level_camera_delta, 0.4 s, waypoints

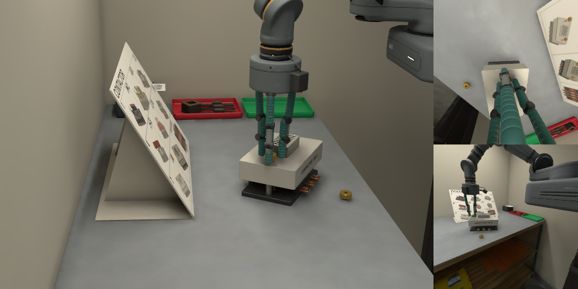R 118 474 1194, 0 100 0, -96 0 -27, 32. Base. Camera 1427, 0 36 93, 100 -1 0

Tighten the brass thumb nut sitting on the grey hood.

R500500500500389500500 B500500500
